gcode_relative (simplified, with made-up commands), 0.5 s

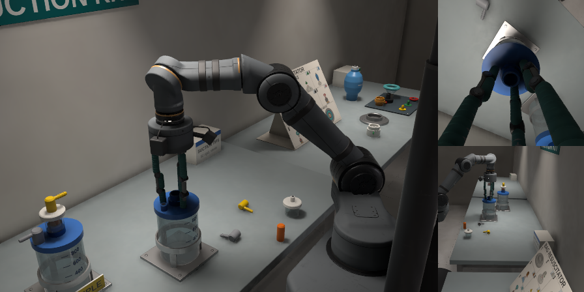R 479 130 176, -1 0 -100, -97 23 1, 46. Camera -172 782 740, 56 -71 -42, -79 -61 -2

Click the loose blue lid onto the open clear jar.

G91 G1 X-1.2 Y-1.0 Z23.1 A-0.4 B-0.4 C0.0 S42.1
